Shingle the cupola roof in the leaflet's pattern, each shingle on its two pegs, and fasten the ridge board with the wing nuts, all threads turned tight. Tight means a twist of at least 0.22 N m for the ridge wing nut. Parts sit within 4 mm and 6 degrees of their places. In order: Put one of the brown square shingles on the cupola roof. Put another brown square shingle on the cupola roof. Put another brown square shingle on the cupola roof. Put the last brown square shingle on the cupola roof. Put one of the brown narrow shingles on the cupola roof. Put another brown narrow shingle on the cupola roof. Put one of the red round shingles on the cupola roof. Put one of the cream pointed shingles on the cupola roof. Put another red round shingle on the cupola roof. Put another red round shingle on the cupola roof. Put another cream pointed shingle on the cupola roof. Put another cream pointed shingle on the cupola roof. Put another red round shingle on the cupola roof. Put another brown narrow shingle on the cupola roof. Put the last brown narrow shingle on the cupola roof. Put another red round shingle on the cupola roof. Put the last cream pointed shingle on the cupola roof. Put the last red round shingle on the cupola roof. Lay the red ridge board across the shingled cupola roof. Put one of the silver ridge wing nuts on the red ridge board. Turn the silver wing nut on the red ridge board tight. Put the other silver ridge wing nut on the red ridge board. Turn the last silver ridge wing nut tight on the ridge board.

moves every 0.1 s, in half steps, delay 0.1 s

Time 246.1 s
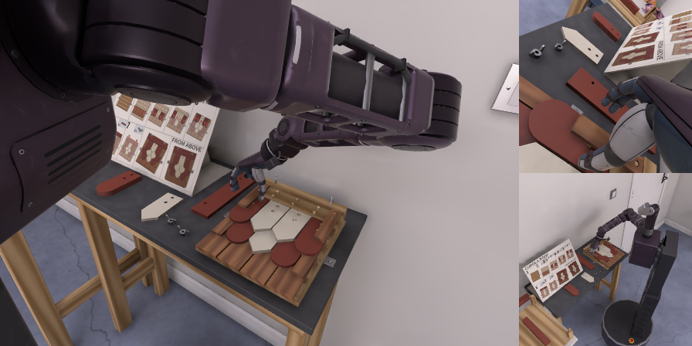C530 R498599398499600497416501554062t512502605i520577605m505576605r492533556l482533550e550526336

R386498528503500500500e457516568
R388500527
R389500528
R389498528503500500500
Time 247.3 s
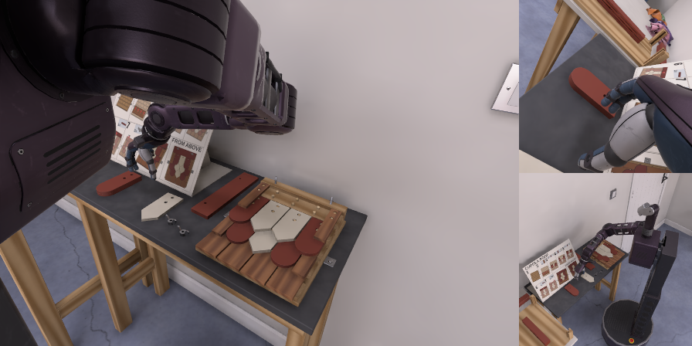C530 R428599416500600499416501554062t512502605i520577605m505576605r492533556l482533550e508539373

R392530526
R405536523
R431532517
R462520510
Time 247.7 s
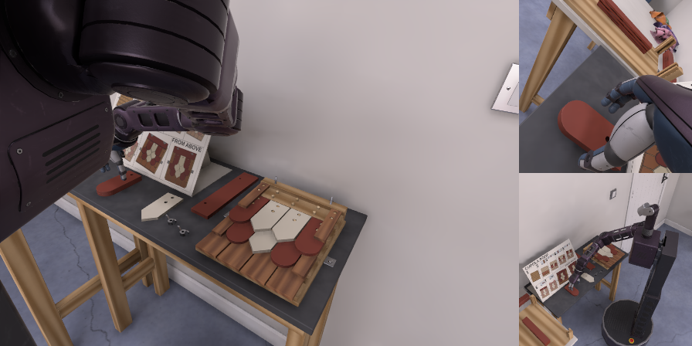C530 R408605422500600499416501554062t512502605i520577605m505576605r492533556l482533550e484542377

R485510504
hold
hold
hold
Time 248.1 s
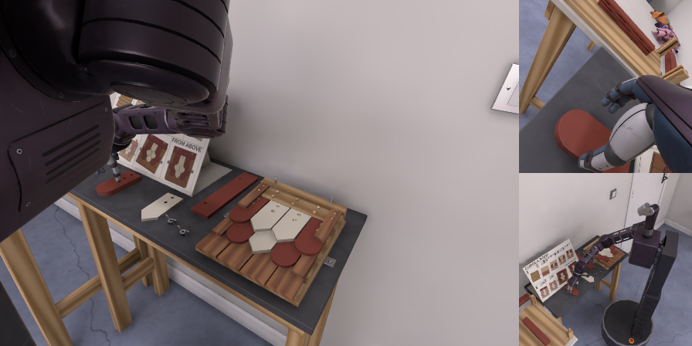C530 R404607423500600500416500554062t512502605i520577605m505576605r492533556l482533550e477543376

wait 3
R500500497
hold
hold
R500500500
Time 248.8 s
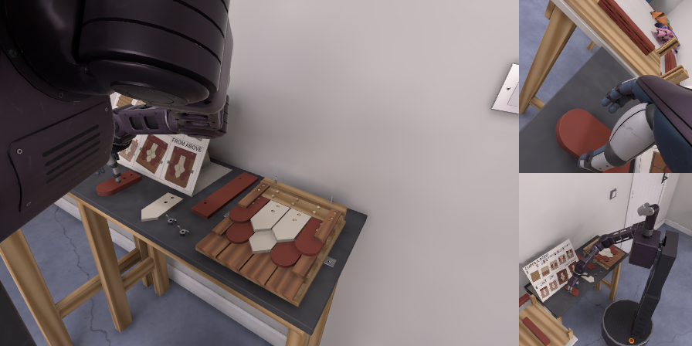C530 R405607422500600500416500554062t512502605i520577605m505576605r492533556l482533550e478544376

hold
R499502498
R499514498
R500526497
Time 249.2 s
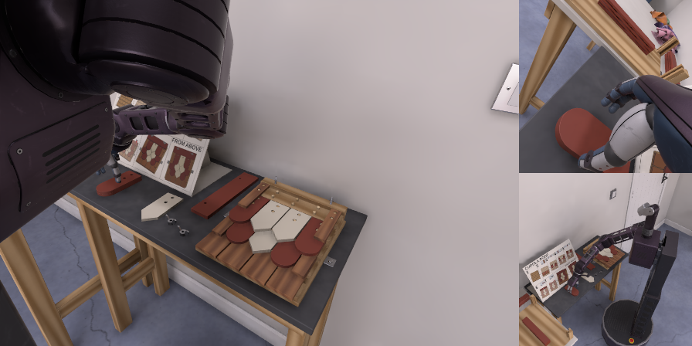C530 R405608423500600500416500554062t512502605i520577605m505576605r492533556l482533550e478544376

R500528497
R499522498
R499516498
R499512498
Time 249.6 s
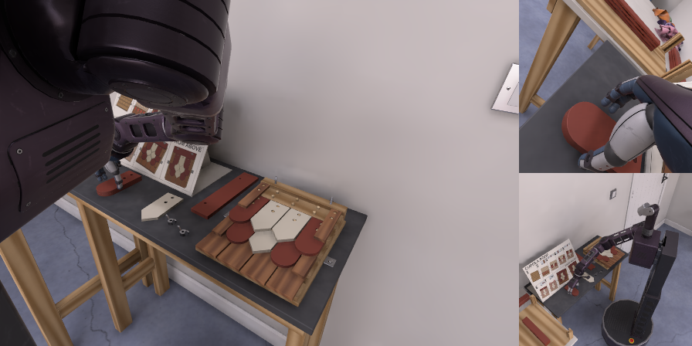C530 R405613423500600500416500554062t512502605i520577605m505576605r492533556l482533550e476546374

R500508500
R499506498e497510493
Re497510493
hold
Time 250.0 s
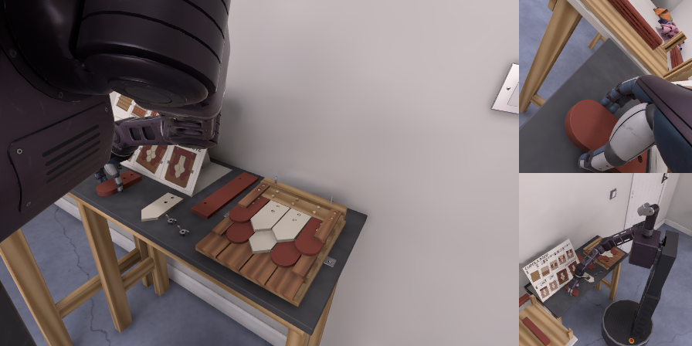C530 R405615422500600500416500554062t512502605i520577605m505576605r492533556l482533550e475547373

hold
hold
Rt500509500i500494500m500495500
hold
R500498500i500494500m500495500
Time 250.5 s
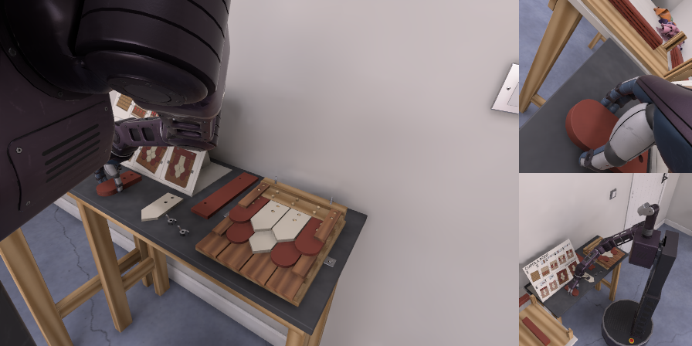C530 R405615422500600500416500554055t512506605i520574605m505574605r492533556l482533550e474548373

Rt500498500i500498501m500499500
Rt501503500i500496501m500498500r500500499
Rt501509499i500495500m500496499r500500498l500500498
Rt501513499i499494499m500494499r500500497
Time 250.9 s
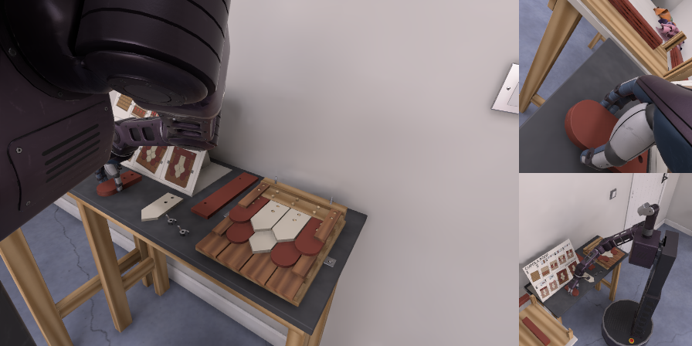C530 R405615423500600500416500554053t512506605i520571606m505572605r492533555l482533550e474548373

Rt501511499
R499500498t500512499i499493499m500493499r500500498l501500498
Ri500493500r500500498
Rr500500498l501500498
Rr500500498l500500498
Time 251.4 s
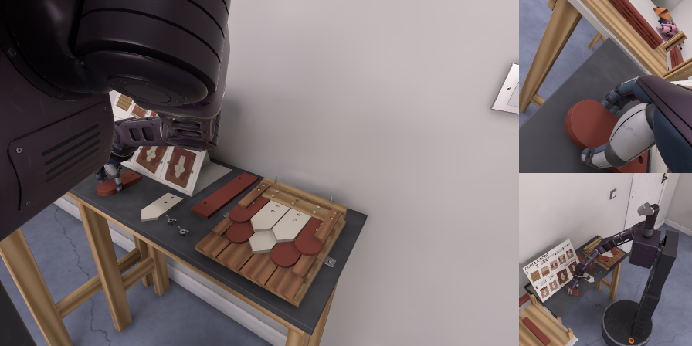C530 R405615423500600500416500554051t513508605i520571605m505571605r492533552l483533547e474548373

R499494498
R499486498t501513499r500500498l500500498
R505470496
R514450491
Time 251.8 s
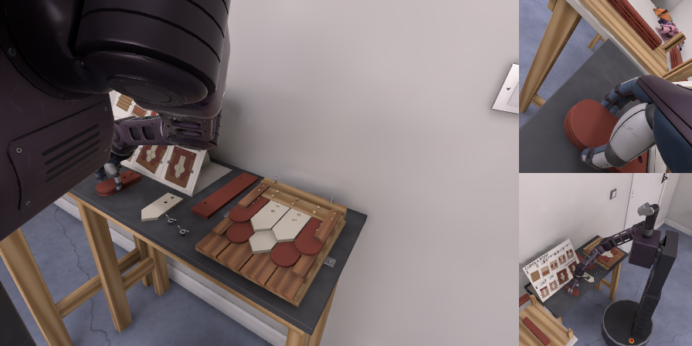C530 R405613423500600500416500554051t512508605i520571605m505571605r492533550l482533545e475548373

R533438481
R557432469r500501499l500501499
R577442458
R587458455496500501500
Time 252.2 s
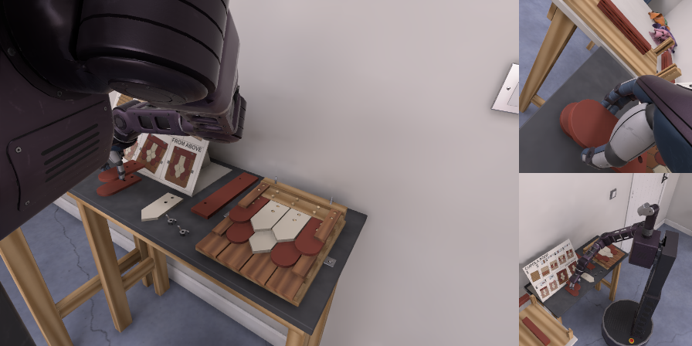C530 R411602419500600500416500554051t513508605i520571605m505571605r492533549l482533544e489544375

R594474457
R594490460496498501500r499501499l500501500e600486471
R597498460496498501500e596484463
R596500463494500502500e591484457
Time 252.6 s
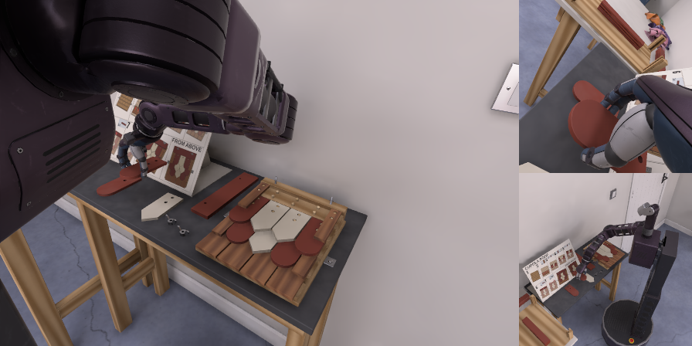C530 R430596411499600499416500554051t513508605i520571605m505571605r492534548l482534543e510542370

R597502468494500502500e586482451
R599502469494500502500r500501499e579480449
R597500473494500502500e574474448
R599500476494500502500e570470446
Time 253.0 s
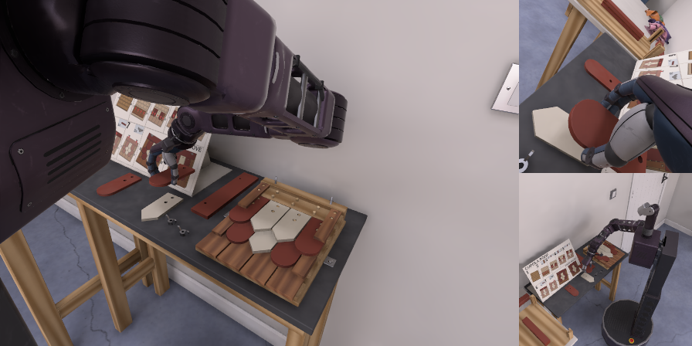C530 R451596404497600496416500554051t513508605i520571605m505571605r491535547l482535543e528538361

R599500479494500502500
R597500480494500502500
R597500483
R600500486497500503500
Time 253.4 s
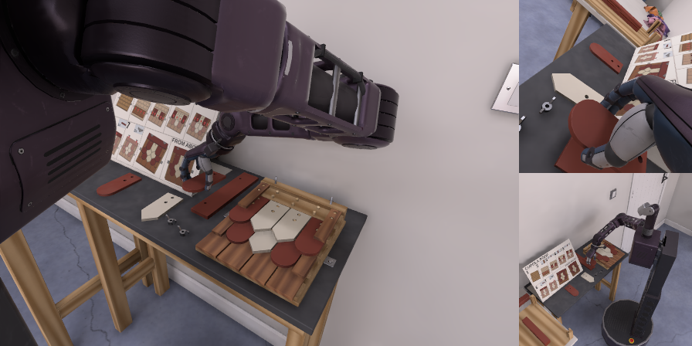C530 R472596399495600492416500554051t513508605i520571605m505571605r491535547l482535543e541533349

R601500488497500503500
R602500489
R599502492497500500500
R595506493
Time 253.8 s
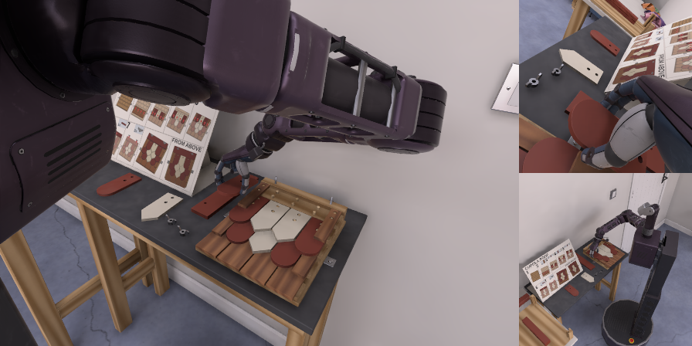C530 R493596397493599491416499554051t513508605i520571605m505571605r491535547l482535543e549529338

R579512495
R556516499
R531514500
hold
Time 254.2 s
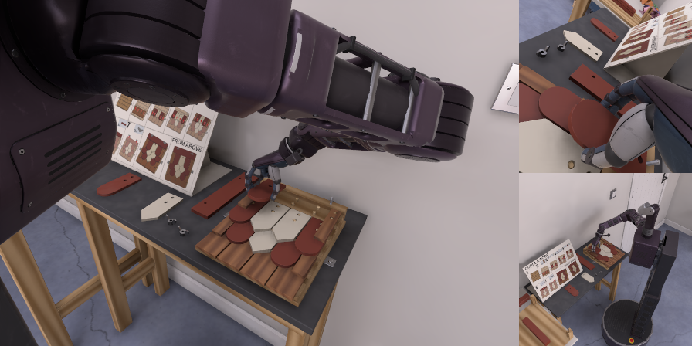C530 R510598396493599490416499554051t513508605i520571605m505571605r491535547l482535543e551528332

hold
hold
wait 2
R497498500
R497498500498500501500
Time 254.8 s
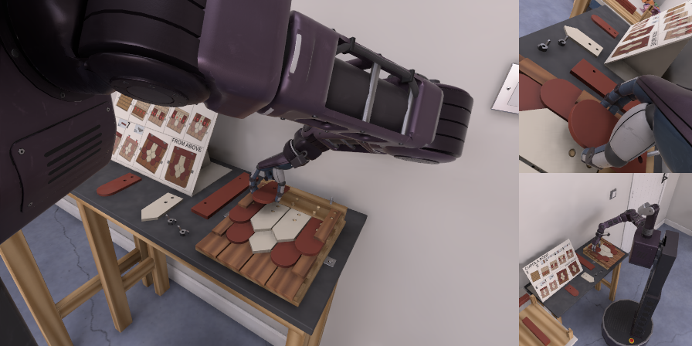C530 R511599396493599490416500554051t513508605i520571605m505571605r491535547l482535543e551528332

hold
hold
R496504498502502499500
R494508499504502499500
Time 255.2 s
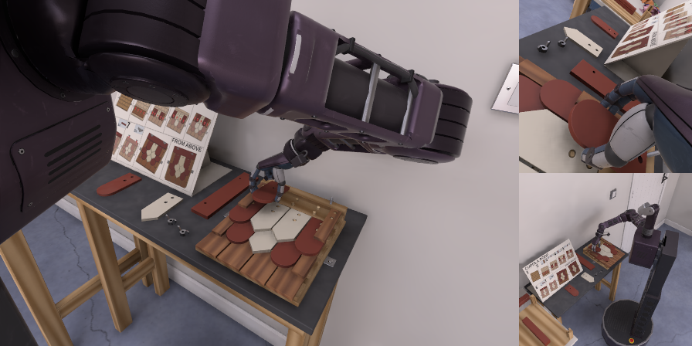C530 R511599396493599489416500554051t513508605i520571605m505571605r491535547l482535543e551529332

R496512498
R496514498e500500503
R497512500
R498508501
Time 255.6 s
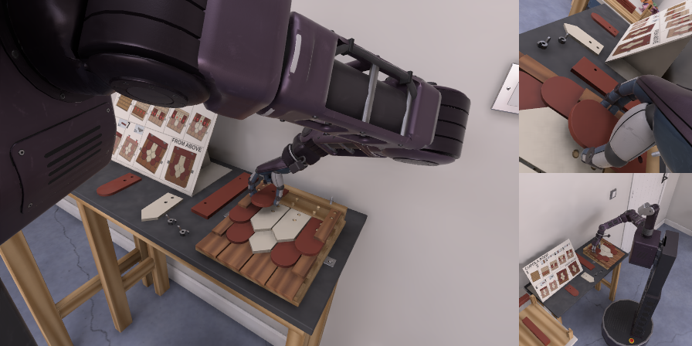C530 R511602396493599491416499555051t513508605i520571605m505571605r491535547l482535543e551529332

R497506500
hold
hold
R499500498
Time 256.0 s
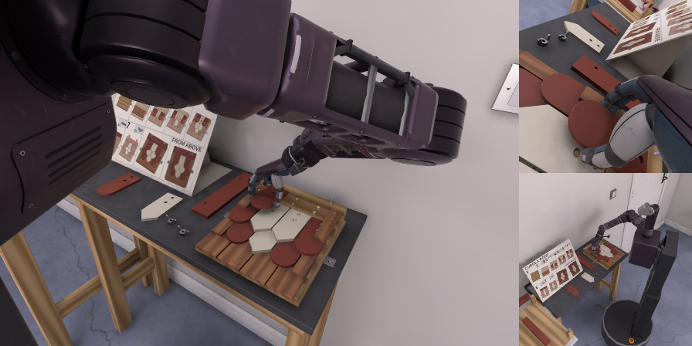C530 R511603396493599491416499555051t513508605i520571605m505571605r491535547l482535543e551530333

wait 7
Rt500506500i500497500m500497500
Rt501500500i500499500m500499500
Rt500498500i500502500m500502500
R497500500t500496500i500505500m500505500
Rt500496500i500505500m500505500
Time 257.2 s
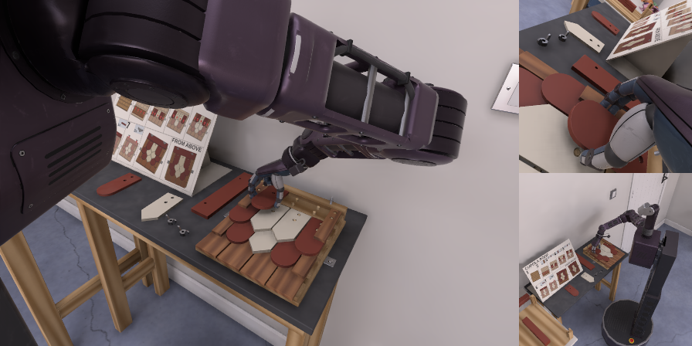C530 R511603396493599491416499555054t512505604i520572605m505572605r491535547l482535543e551530333

Rm500504500
Rm500503500
hold
Rm500502500
hold
R497494500
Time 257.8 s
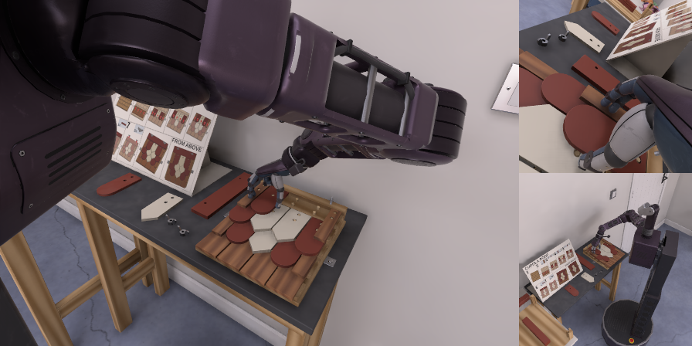C530 R511603396493599491416499555062t512502605i520576605m505576605r491535547l482535543e551530333

R497486500
R492478499r500500501l500500501
R482472499m500499500r500499503l501498503
R462476500502500499500r500498506l500498504
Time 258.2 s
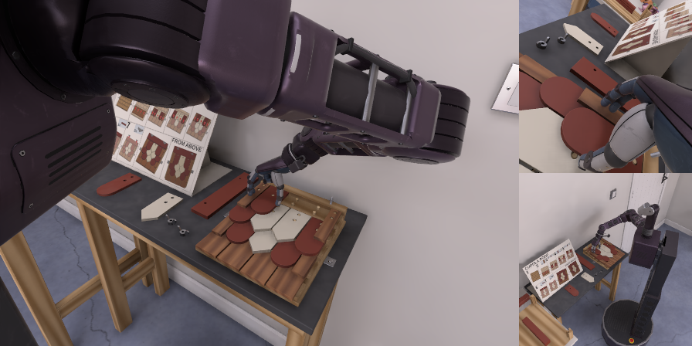C530 R510600396493599491416499555063t512502605i520576605m505578605r491535547l482535543e551529332

R433486503r500499505l500499502
R410496503503498497500l500500501
R397498503503496497500r500500502l501500501
R393498504505496496500r500500502
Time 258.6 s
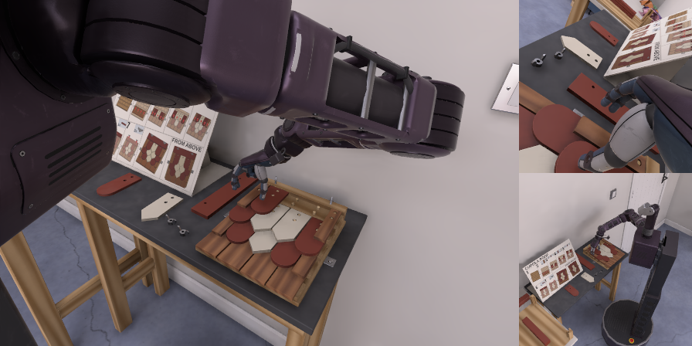C530 R499598396494599492416499554062t512502604i520576605m505577605r491534553l482533546e550528336

R394500503505496496500l500500501e471512550
R394500503506496498500r500500502l500500501
R394500503506496498500l500500501
R393506502506496495500l500500501
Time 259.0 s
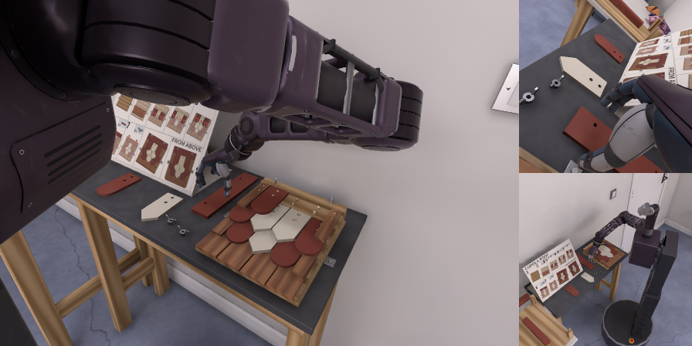C530 R477597398497600495414500552062t512502604i520576605m505577605r492534555l482533548e544531346

R394516503505496496500l500500501
R396532502506498498500l500500501
R402544503504498499500
R414542502l501500501
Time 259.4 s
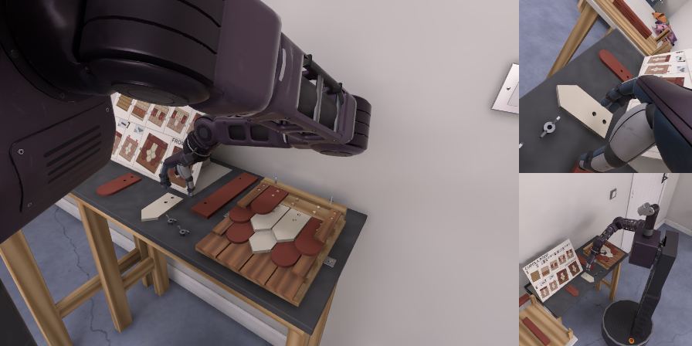C530 R455601398499600499413500549062t512502604i520576605m505577605r492534556l482533549e532540356

R437532502502498499500
R464518501
hold
hold
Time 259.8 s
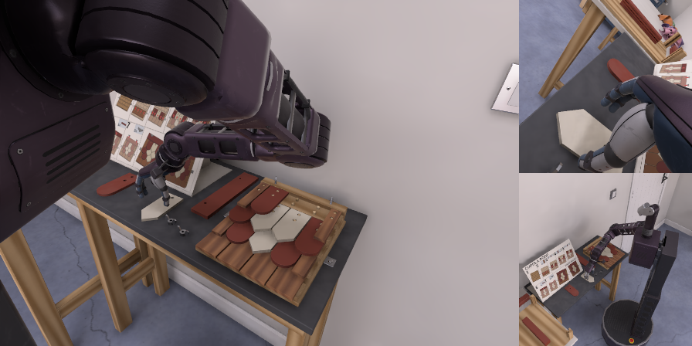C530 R442608399500600499412500548062t512502604i520576605m505577605r492534556l482533550e521548360

R499500498
hold
hold
hold
R497510500t500501500
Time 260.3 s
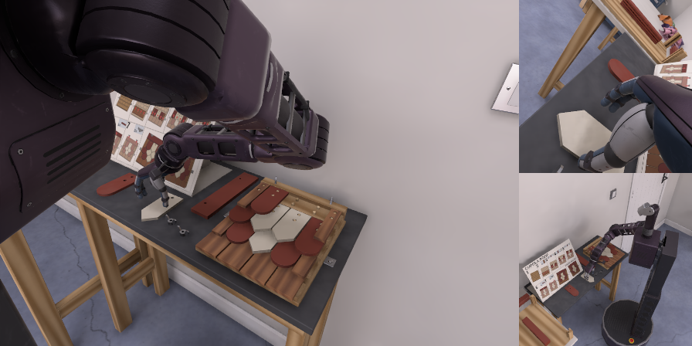C530 R442608399500600500412500548062t512502604i520576605m505577605r492534556l482533550e520548360

R497520500
R499522498
R499520498
R497518500
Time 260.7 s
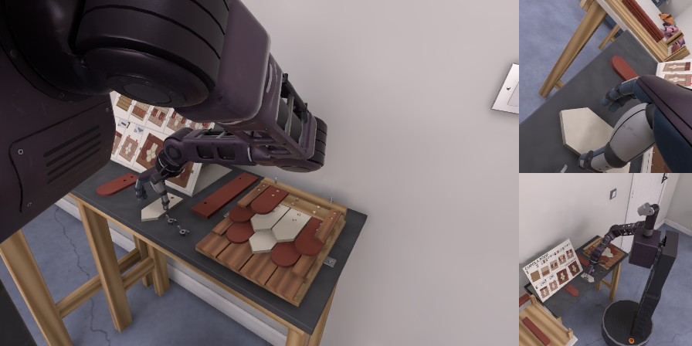C530 R442611399500600500413500548062t513502604i520576605m505577605r492534556l482533550e520549359

R497518500
R497516500
R499512498
R499508498
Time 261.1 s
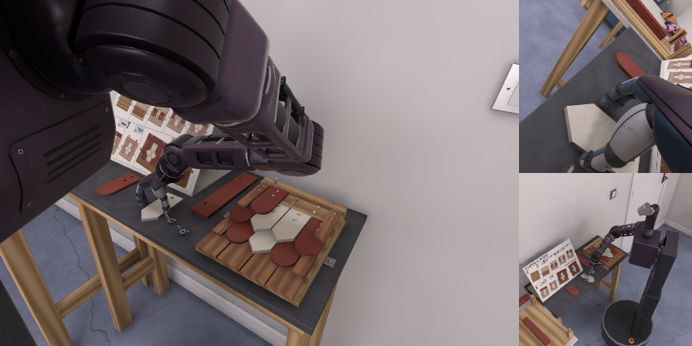C530 R442615399500600500412500548062t513502604i520576605m505577605r492534556l482533550e518551359

R499506498
hold
Rm500500501
hold
hold
